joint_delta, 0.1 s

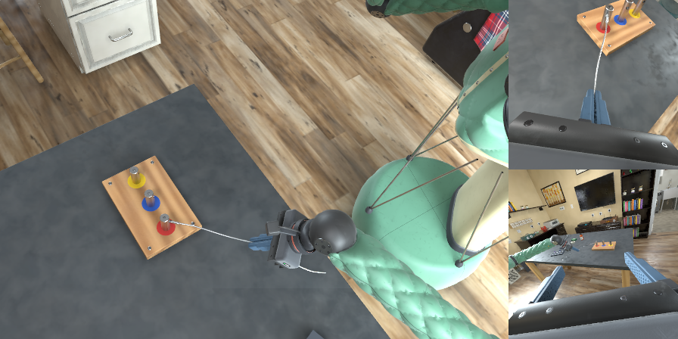R joints 44 20 -19 132 -101 71 -1, 603 8 322, 23 96 -17, 97 -23 0, 110. L joints -48 65 53 128 -117 64 27, 555 646 51, 65 5 -76, 11 -99 3, 1. Torso joints 518. Camera 504 1042 1032, 10 -50 -86, -94 -34 8

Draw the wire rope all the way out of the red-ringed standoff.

L496475515517503514487499
